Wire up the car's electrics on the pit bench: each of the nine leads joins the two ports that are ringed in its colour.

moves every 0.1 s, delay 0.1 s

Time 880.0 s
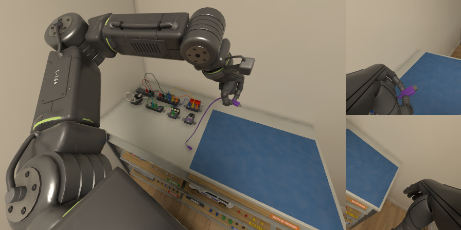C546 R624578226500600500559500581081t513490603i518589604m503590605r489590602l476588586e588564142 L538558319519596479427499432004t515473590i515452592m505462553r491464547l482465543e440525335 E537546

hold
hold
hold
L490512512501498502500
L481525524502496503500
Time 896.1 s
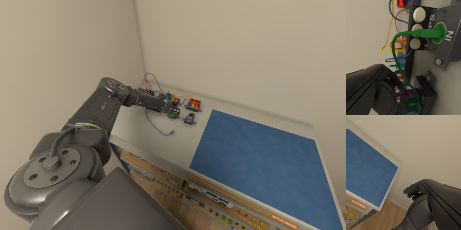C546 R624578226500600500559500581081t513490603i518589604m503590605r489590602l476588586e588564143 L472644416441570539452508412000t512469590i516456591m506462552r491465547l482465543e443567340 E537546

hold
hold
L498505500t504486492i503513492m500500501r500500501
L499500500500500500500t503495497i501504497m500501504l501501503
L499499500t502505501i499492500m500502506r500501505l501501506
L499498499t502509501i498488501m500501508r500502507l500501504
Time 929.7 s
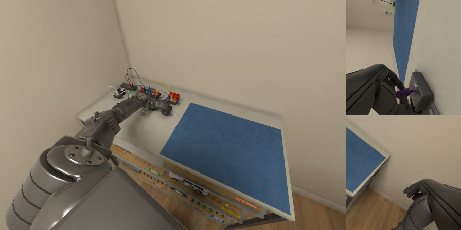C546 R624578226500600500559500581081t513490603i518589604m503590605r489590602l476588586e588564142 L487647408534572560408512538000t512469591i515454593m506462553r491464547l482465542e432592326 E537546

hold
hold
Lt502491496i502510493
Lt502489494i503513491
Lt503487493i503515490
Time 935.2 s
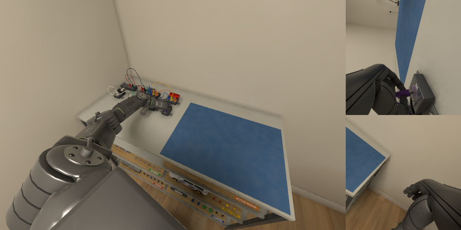C546 R624578226500600500559500581081t513490603i518589604m503590605r489590602l476588586e588564142 L487646408535574557408516535000t510470591i516455593m506462553r491464548l482465543e433592326 E537546

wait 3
L500499500500495500500
L501500500500491500500
L500501500500491500500
L500501500
L500502500
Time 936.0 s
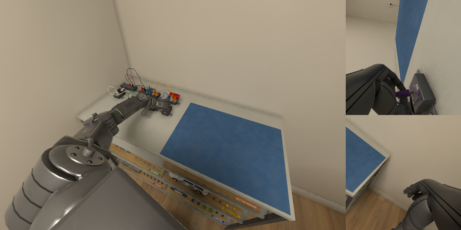C546 R624578226500600500559500581081t513490603i518589604m503590605r489590602l476588586e588564142 L487647409530574560405516527000t510470591i516455593m506462553r491464548l482465543e431592325 E537546

hold
L499501498
L498500496
L497499495
L497498495
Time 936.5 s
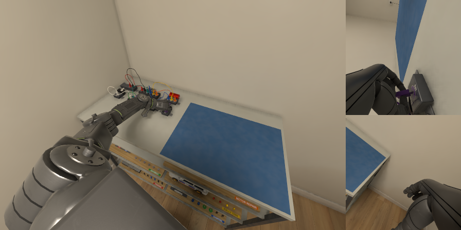C546 R624578226500600500559500581081t513490603i518589604m503590605r489590602l476588586e588564142 L487647408530574560405516527000t510470591i516455593m506462553r491464548l482465543e430593324 E537546

L497497495
L497498495
L497498494
L497499494
hold
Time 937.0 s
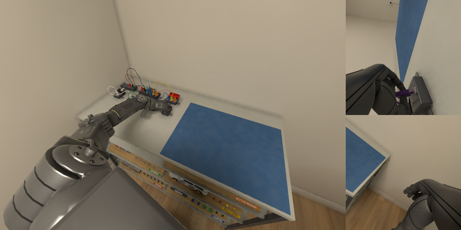C546 R624578226500600500559500581081t513490603i518589604m503590605r489590602l476588586e588564142 L486647406530574560405516527000t510470591i516455593m506462553r491464548l482465543e427592323 E537546

hold
hold
hold
L501498502504499498500t503491495i502508495l500500499
L502497504507498497500t503490495i502509495
L502497505509498496500r500500499
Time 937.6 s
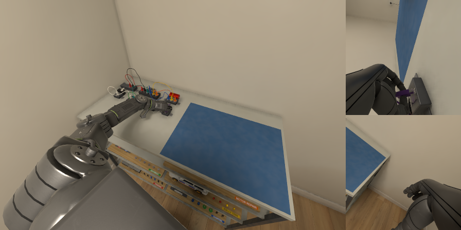C546 R624578226500600500559500581081t513490603i518589604m503590605r489590602l476588586e588564142 L486646406530572563405517527000t510469591i518455593m506462553r491464547l481465543e426593322 E537546

L502498505508499496500i499507495
L502500503506499497500
hold
L500502500
L500502500
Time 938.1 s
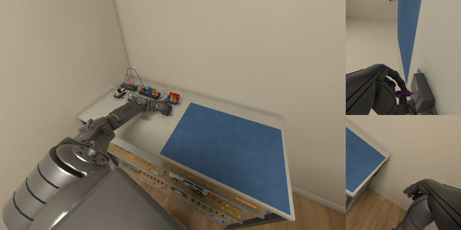C546 R624578226500600500559500581081t513490603i518589604m503590605r489590602l476588586e588564142 L487646408532566569405518527000t510469591i518455592m506462553r492464547l481465542e427596321 E537546

L500502500
L500502500
L499502499
L499502499
L498503499
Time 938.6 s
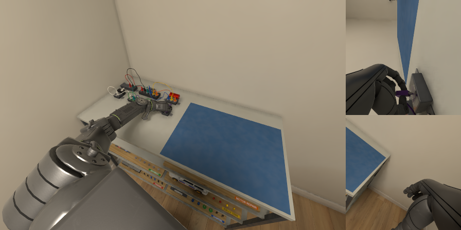C546 R624578226500600500559500581081t513490603i518589604m503590605r489590602l476588586e588564142 L487647408532565569405518527000t509469590i518455592m506462553r492464547l481465542e428596321 E537546

Lt506490494i500509495
Lt506488494i500511494
L499502499t507487493i501512493
L499502499t507485491i503514492
Lt508483490i503515491
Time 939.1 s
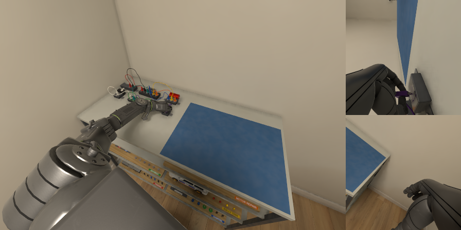C546 R624578226500600500559500581081t513490603i518589604m503590605r489590602l476588586e588564142 L487648408532565569405518527000t508469590i516456592m506462553r492464547l481465542e429597321 E537546

Lt508483489i503515490
hold
L499501499t508484490i503513491
L499499500t508485491i503513492
L500497500499500500500t508486492i502512493
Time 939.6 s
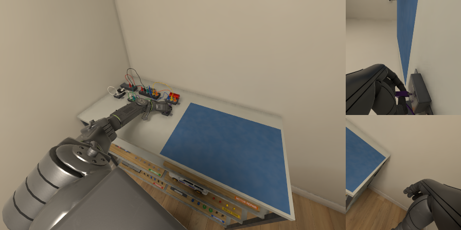C546 R624578226500600500559500581081t513490603i518589604m503590605r489590602l476588586e588564142 L487648408532566569405518526000t508469590i516456592m506462553r492464547l481465542e428596321 E537546

L500494500498500501500i502511493
L500490500496500502500t507488493i502509495
L500486500494500503500t506491495i500506497
L500486499494500503500t506493496i501505498
L499490499t505492496i501505498
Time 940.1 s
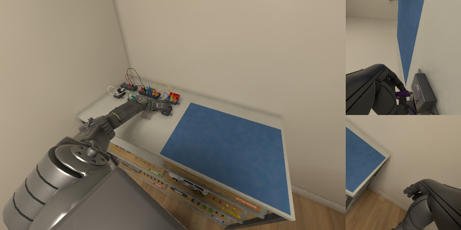C546 R624578226500600500559500581081t513490603i518589604m503590605r489590602l476588586e588564142 L487644408530570565405517525000t510470591i516455592m506462553r492464547l481465542e427593323 E537546

hold
hold
hold
L499485499
L499472498499499500500
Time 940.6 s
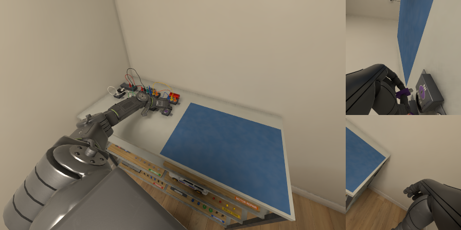C546 R624578226500600500559500581081t513490603i518589604m503590605r489590602l476588586e588564142 L487643408529572563405516525000t512470591i516454593m506462553r492464547l481465542e426591323 E537546

L499472495495495501500
L498481492490489501500
L498492489486485502500t502492496
L497498488484483502500i501507496e486475505
L497501487484483502500t502491495i502508495
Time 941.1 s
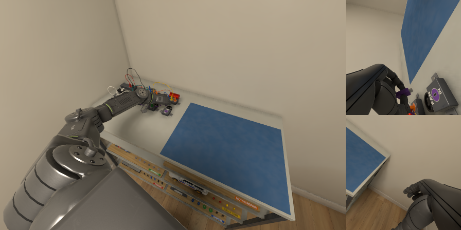C546 R624578226500600500559500581081t513490603i518589604m503590605r489590602l476588586e588564142 L486635405518581556402516508000t512470591i515454593m506462553r492464547l481465542e418582324 E537546

L496502488484482502500t502490495i502509495
L496502488483482502500t502489494i501510494
L497502488483482502500t503488494
L497502488483482502500t504488493i498510494
L497503488484482502500
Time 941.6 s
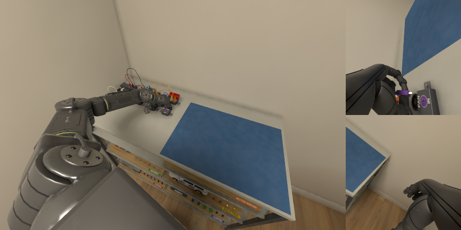C546 R624578226500600500559500581081t513490603i518589604m503590605r489590602l476588586e588563142 L484636400504592540402512482000t509468590i519456593m506462553r492464547l481465542e416574326 E537546

L496503488484482503500
L496503488484482503500t506490495i500509495
L496503488483482503500t506491495i501508495
L496502489483482502500t505494497i500505497
L496503489483482502500
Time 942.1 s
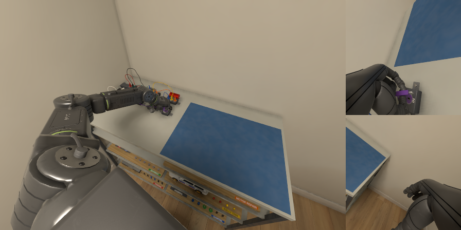C546 R624578226500600500559500581081t513490603i518589604m503590605r489590602l476588586e588563142 L483638395492598517411501455000t510469591i518455593m506462553r492464547l481465542e416573327 E537546

L496503489484483502500t504493496
L496503489484483503500r500500501l501500501
L496503489484482503500
L496504488484482503500
L495504488484482503500
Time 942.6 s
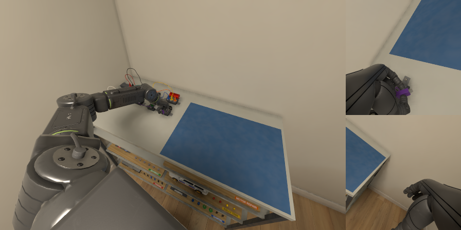C546 R624578226500600500559500581081t513490603i518589604m503590605r489590602l476588586e588563142 L481640389488598487427483434000t511469590i516454593m506462553r492464548l482465543e419573328 E537546

L495504489484483503500
L495503489484483502500
L495504489484483502500
L495504488484482502500
L494504488484482503500
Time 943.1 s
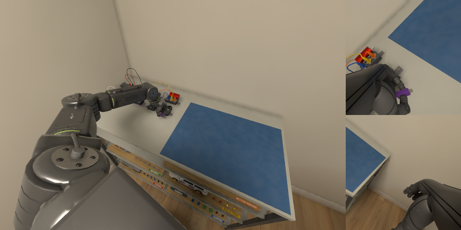C546 R624578226500600500559500581081t513490603i518589604m503590605r489590602l476588586e588564142 L479642384491593464444465424000t512469590i516454593m506462553r492464548l482465543e421574329 E537546

L494504488484483503500
L494505489484483503500t502493497m500500501
L495507489484483503500
L496516491488487502500
L497525494492491501500
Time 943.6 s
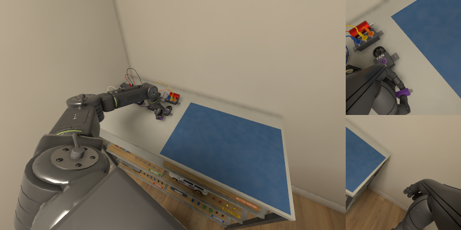C546 R624578226500600500559500581081t513490603i518589604m503590605r489590602l476588586e588564142 L477644379499582442466445423000t511469590i516454593m506462554r492464548l482465543e424576330 E537546

L498528496
L499524498
L500515499
hold
L499503499i501507496
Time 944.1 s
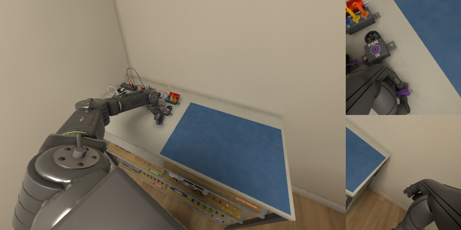C546 R624578226500600500559500581081t513490603i518589604m503590605r489590602l476588586e588564142 L477653378502579438471442424000t511470591i516455593m506462554r492464548l482465543e427580330 E537546

Lt502491496i501507496m500500499r500500499
Lt502490495i501508495
L499502499499500501500t503489495i502509495
Lt503488494i502509494l500500499
Lt504487494i502510494
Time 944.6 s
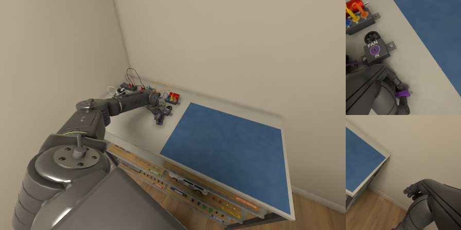C546 R624578226500600500559500581081t513490603i518589604m503590605r489590602l476588586e588563142 L477653378502579439471442424000t510470591i516456592m506462553r492464547l482465543e427580330 E537546

L498502498
hold
L499502498
Le501497501
L499500500500500500500e500500499
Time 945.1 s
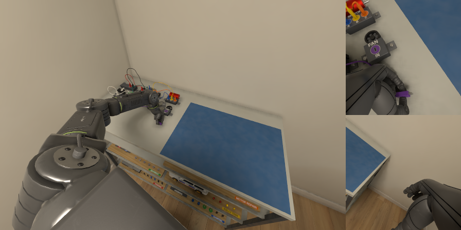C546 R624578226500600500559500581081t513490603i518589604m503590605r489590602l476588586e588563142 L477653378502579438471442424000t509470591i516457592m506462553r492464547l482465542e427580330 E537546

hold
hold
L500500499
L499500500500500500500t505487493i501508495
hold
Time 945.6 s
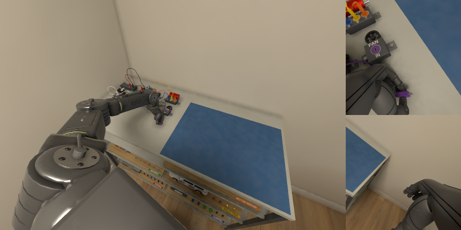C546 R624578226500600500559500581081t513490603i518589604m503590605r489590602l476588586e588564142 L477653378502579439471442424000t509470591i517457592m506462553r492464547l482465542e427580330 E537546

hold
hold
hold
Lt503493497i500504498
Lt501500500i500501500
